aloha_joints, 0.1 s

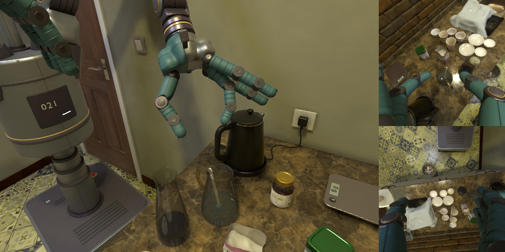R joints 13 29 28 94 -35 69 -62, 685 -195 492, 0 0 -100, 0 100 0, 202, tips 0 -119 232, 37 116 235, 0 116 235, -37 116 235. L joints 12 39 5 111 -33 -7 66, 826 161 299, 59 -31 -75, -62 -77 -17, 88, tips 0 69 232, 37 -164 207, 0 -47 235, -37 -164 207. Torso joints 204. Camera 1154 -222 581, -61 61 -50, 73 68 -7
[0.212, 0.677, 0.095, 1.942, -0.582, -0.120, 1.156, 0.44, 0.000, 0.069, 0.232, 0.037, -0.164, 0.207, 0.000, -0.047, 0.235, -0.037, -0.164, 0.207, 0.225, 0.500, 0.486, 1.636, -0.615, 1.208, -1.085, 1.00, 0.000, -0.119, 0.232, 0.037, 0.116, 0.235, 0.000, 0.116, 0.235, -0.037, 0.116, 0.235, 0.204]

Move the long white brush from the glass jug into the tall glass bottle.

[0.361, 0.778, 0.225, 1.910, -0.704, -0.211, 1.116, 0.35, 0.000, 0.057, 0.232, 0.037, -0.164, 0.206, 0.000, -0.042, 0.235, -0.037, -0.164, 0.206, 0.225, 0.500, 0.487, 1.635, -0.613, 1.211, -1.086, 1.00, 0.000, -0.119, 0.232, 0.037, 0.116, 0.235, 0.000, 0.116, 0.235, -0.037, 0.116, 0.235, 0.203]
